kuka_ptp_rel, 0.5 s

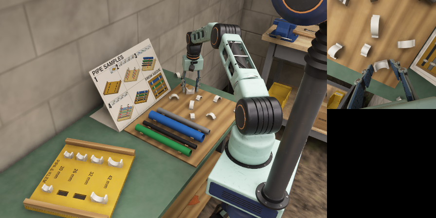R joints 52 71 8 51 -9 59 7, 466 -506 42, 0 0 -100, 79 61 0, 58. Torso joints 431. Base. Camera -70 749 943, 38 -69 -61, -87 -50 2

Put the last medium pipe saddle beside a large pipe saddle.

PTP_REL {A1 -0.02, A2 0.12, A3 -0.01, A4 -0.19, A5 0.00, A6 0.10, A7 -0.01}
GRIP(34.3)
